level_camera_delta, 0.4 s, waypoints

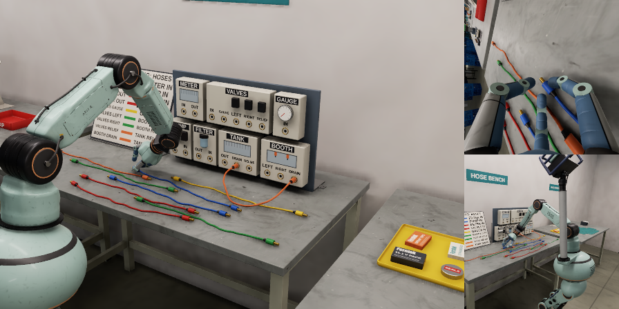R -360 714 1818, -59 63 51, 47 78 -42, 26, tips 0 -21 147, 18 10 146, -18 11 146. Base. Camera 748, 0 35 94, 100 -1 0

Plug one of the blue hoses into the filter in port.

R501512504501500501501t500500500i499500500m500500500 B500500500
